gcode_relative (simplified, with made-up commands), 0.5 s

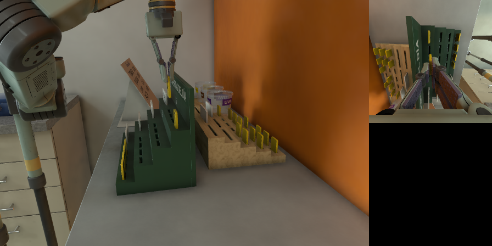R 558 -67 271, 3 0 -100, -100 -3 -3, 4. Base. Camera 504 -763 359, 13 95 -30, 99 -14 -4

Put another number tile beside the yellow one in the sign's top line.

G91 G1 X4.9 Y-10.8 Z-45.4 A-0.1 B0.2 C-0.6 S0.0
